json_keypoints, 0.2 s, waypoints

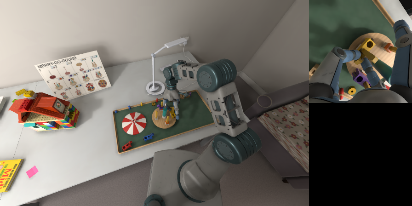R 464 117 834, -30 -14 -94, -41 91 0, 6, tips 0 -13 157, 97 0 156, 0 12 157, -98 0 156. Base. Head 8 55. Camera 11 173 1526, 57 8 -82, 14 -99 0
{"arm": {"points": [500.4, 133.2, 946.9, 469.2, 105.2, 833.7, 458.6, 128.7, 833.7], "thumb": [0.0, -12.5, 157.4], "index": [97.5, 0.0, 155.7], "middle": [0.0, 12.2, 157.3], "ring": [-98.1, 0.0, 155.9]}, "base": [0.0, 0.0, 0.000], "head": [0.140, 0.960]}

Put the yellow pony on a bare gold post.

{"arm": {"points": [500.4, 133.1, 946.7, 470.4, 102.6, 833.5, 457.5, 131.2, 833.6], "thumb": [0.0, -16.6, 156.9], "index": [97.1, 0.0, 155.8], "middle": [0.0, 16.3, 156.8], "ring": [-97.8, 0.0, 156.0]}}
